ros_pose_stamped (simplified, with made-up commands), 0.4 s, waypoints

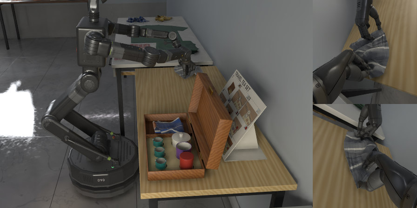R 615 103 15, -1 -1 -100, 47 89 -1, 43, tips 15 18 125, 24 76 125, 6 76 125, -10 40 66, -21 39 59. L 606 280 26, 0 0 -100, -63 77 -1, 0, tips 14 -39 125, 24 -48 125, 6 -49 125, -10 -43 56, -22 -42 51. Base. Camera 263 -2018 870, 6 89 -45, 100 -7 -1
right_pose: {position: {x: 0.6152, y: 0.1033, z: 0.0152}, orientation: {x: -0.240, y: -0.971, z: 0.005, w: 0.001}}
right_gripper: {position: 0.0433}
right_thumb: {thumb_x: 0.0149, thumb_y: 0.0178, thumb_z: 0.1249}
right_index: {index_x: 0.0236, index_y: 0.0760, index_z: 0.1253}
right_middle: {middle_x: 0.0064, middle_y: 0.0762, middle_z: 0.1250}
right_ring: {ring_x: -0.0104, ring_y: 0.0400, ring_z: 0.0659}
right_little: {little_x: -0.0212, little_y: 0.0395, little_z: 0.0591}
left_pose: {position: {x: 0.6057, y: 0.2799, z: 0.0263}, orientation: {x: -0.337, y: 0.941, z: -0.003, w: 0.001}}
left_gripper: {position: 0.0000}
left_thumb: {thumb_x: 0.0143, thumb_y: -0.0386, thumb_z: 0.1246}
left_index: {index_x: 0.0243, index_y: -0.0477, index_z: 0.1249}
left_middle: {middle_x: 0.0057, middle_y: -0.0495, middle_z: 0.1247}
left_ring: {ring_x: -0.0101, ring_y: -0.0426, ring_z: 0.0560}
left_little: {little_x: -0.0217, little_y: -0.0417, little_z: 0.0507}
base: {forward: 0.0000, left: 0.0000, turn_left: 0.000}

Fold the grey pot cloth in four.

right_pose: {position: {x: 0.6154, y: 0.1032, z: 0.0097}, orientation: {x: -0.240, y: -0.971, z: 0.005, w: 0.002}}
right_gripper: {position: 0.0319}
right_thumb: {thumb_x: 0.0154, thumb_y: 0.0238, thumb_z: 0.1239}
right_index: {index_x: 0.0236, index_y: 0.0711, index_z: 0.1253}
right_middle: {middle_x: 0.0065, middle_y: 0.0712, middle_z: 0.1250}
right_ring: {ring_x: -0.0106, ring_y: 0.0401, ring_z: 0.0660}
right_little: {little_x: -0.0214, little_y: 0.0396, little_z: 0.0586}
left_pose: {position: {x: 0.6059, y: 0.2801, z: 0.0263}, orientation: {x: -0.337, y: 0.941, z: -0.003, w: 0.001}}
left_thumb: {thumb_x: 0.0208, thumb_y: -0.0809, thumb_z: 0.1005}
left_index: {index_x: 0.0162, index_y: -0.0276, index_z: 0.1149}
left_middle: {middle_x: 0.0043, middle_y: -0.0311, middle_z: 0.1128}
left_ring: {ring_x: -0.0104, ring_y: -0.0422, ring_z: 0.0563}
left_little: {little_x: -0.0210, little_y: -0.0409, little_z: 0.0512}
base: {forward: 0.0000, left: -0.0001, turn_left: 0.000}
